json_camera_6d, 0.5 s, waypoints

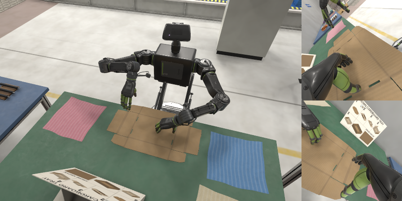R -120 7 1210, 2 68 73, -31 70 -64, 96, tips 15 -12 123, 21 106 124, 4 106 125, -13 107 122, -28 104 102. L 97 182 1176, 2 68 73, 95 22 -23, 76, tips 15 -1 124, 21 -92 126, 4 -93 125, -12 -93 122, -27 -91 108. Base. Camera 1014, -2 -68 -73
{"right": {"position": [-0.120, 0.007, 1.210], "rotation": [0.949, 0.218, -0.227, -0.314, 0.700, -0.641], "gripper": 0.096, "thumb": [0.015, -0.012, 0.123], "index": [0.021, 0.106, 0.124], "middle": [0.004, 0.106, 0.125], "ring": [-0.013, 0.107, 0.122], "little": [-0.028, 0.104, 0.102]}, "left": {"position": [0.097, 0.182, 1.176], "rotation": [0.315, -0.701, 0.639, 0.949, 0.216, -0.230], "gripper": 0.076, "thumb": [0.015, -0.001, 0.124], "index": [0.021, -0.092, 0.126], "middle": [0.004, -0.093, 0.125], "ring": [-0.012, -0.093, 0.122], "little": [-0.027, -0.091, 0.108]}, "base": [0.000, 0.000, 0.000]}

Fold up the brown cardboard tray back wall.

{"right": {"position": [-0.120, 0.007, 1.210], "rotation": [0.949, 0.218, -0.227, -0.314, 0.700, -0.641], "gripper": 0.096, "thumb": [0.015, -0.012, 0.123], "index": [0.021, 0.106, 0.124], "middle": [0.004, 0.106, 0.125], "ring": [-0.013, 0.107, 0.122], "little": [-0.028, 0.104, 0.102]}, "left": {"position": [0.098, 0.190, 1.185], "rotation": [0.315, -0.701, 0.639, 0.949, 0.216, -0.230], "gripper": 0.077, "thumb": [0.015, -0.001, 0.124], "index": [0.021, -0.093, 0.126], "middle": [0.004, -0.093, 0.125], "ring": [-0.012, -0.093, 0.122], "little": [-0.028, -0.095, 0.107]}, "base": [0.000, 0.000, 0.000]}
